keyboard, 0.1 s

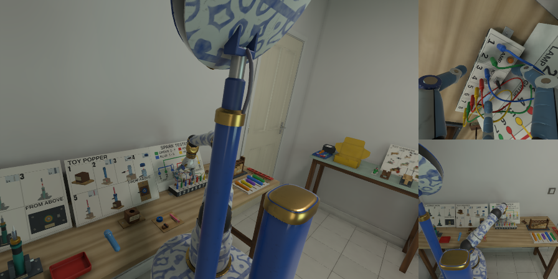R -63 622 1200, -8 99 8, -65 -11 76, 92, tips 0 -52 147, 47 27 146, -49 28 145. Base. Camera 711, 4 29 96, 99 -13 0

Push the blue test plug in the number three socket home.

> r14 s1 z15
